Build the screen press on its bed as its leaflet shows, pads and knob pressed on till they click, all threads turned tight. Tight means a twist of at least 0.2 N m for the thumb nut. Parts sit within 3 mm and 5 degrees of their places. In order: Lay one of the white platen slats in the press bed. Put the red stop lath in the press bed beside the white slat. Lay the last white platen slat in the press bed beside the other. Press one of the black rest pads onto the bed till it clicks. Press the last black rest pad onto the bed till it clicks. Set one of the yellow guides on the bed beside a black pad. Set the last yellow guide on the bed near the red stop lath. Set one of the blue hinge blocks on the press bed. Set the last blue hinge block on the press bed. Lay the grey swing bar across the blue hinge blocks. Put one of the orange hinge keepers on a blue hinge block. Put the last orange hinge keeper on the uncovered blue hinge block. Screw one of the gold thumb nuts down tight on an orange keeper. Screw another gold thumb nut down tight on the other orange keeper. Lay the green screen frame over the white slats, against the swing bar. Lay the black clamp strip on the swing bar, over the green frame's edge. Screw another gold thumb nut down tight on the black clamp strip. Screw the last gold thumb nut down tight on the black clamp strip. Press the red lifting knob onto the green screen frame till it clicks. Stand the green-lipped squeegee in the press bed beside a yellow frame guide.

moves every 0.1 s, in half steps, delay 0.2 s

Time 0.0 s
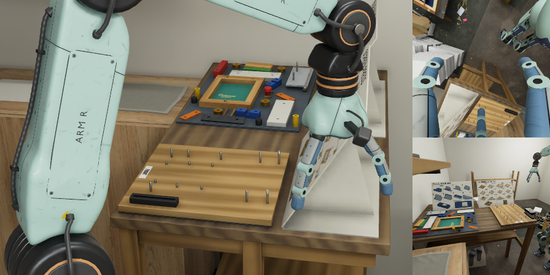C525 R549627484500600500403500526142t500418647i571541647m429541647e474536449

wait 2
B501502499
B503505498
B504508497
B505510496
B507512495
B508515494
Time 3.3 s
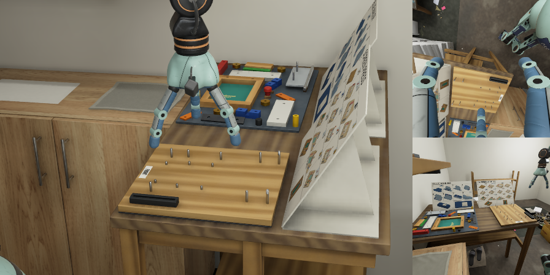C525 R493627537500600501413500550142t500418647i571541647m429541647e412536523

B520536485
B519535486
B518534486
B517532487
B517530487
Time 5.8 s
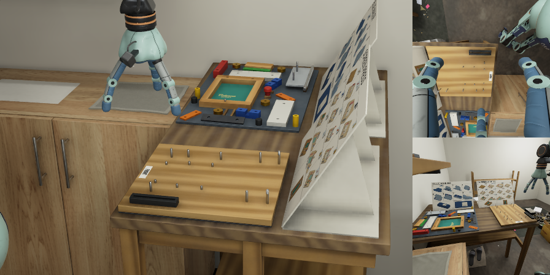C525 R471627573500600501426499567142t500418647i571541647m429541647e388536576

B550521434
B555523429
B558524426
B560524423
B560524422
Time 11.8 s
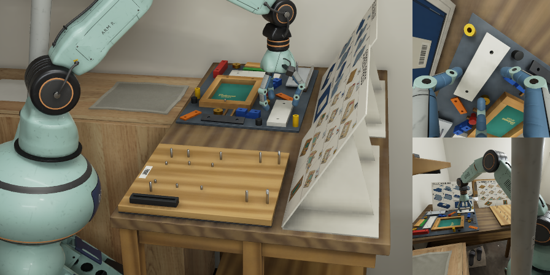C525 R547678692500600500403500524079t500453647i541524646m459524646e473580661

R500502500
R500510500500500503500
R497522500
R497528500
R498528499
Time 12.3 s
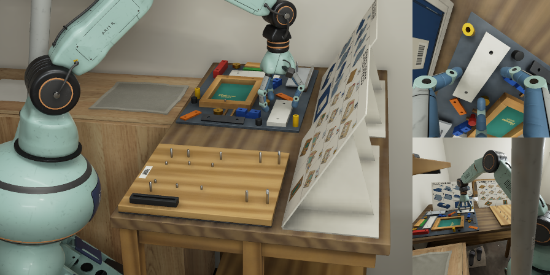C525 R546679692499600500403499524079t500453647i541524646m459524646e473580661

R500518500
R500506500
hold
hold
Rt500510500i498499500m502499500
hold
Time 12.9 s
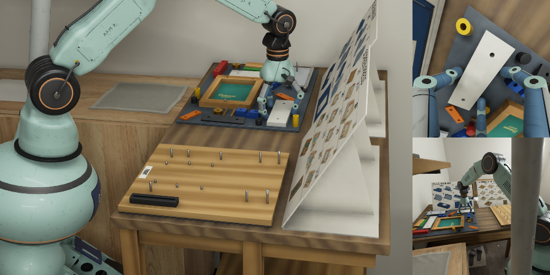C525 R546684692499600500403499524079t500453647i541524646m459524646e475582662

Rt500509500
Rt500510499i498498500m502498500
Rt500510499i498496500m502496500
Ri497494501m503494501
Ri497492500m503492500
Ri497491500m503491500
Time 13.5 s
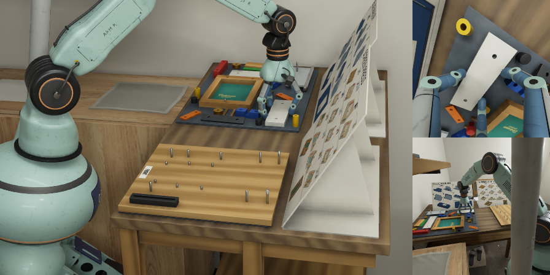C525 R546684692499600500403499524072t500461647i540525647m460525647e475582661

Ri496490499m504490499
hold
hold
R500492500
R500480500
R500468500
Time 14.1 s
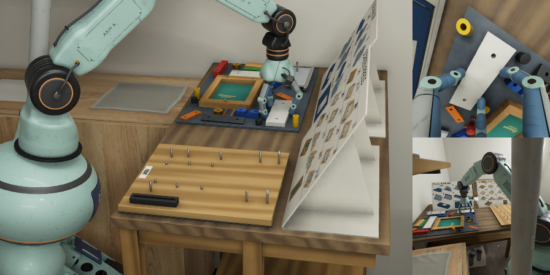C525 R546684692499600500403499524072t500459648i539522647m461522647e475581661

R500462500
R500460500
R500466500
R500480500
hold
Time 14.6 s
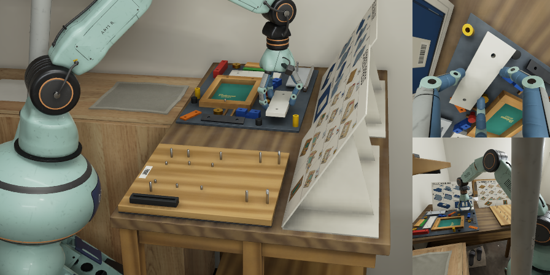C525 R546676692499600500403499524072t500459648i539522647m461522647e472579661

hold
hold
R500482497500502500500
R495464489500508500500
R484462467500530500500
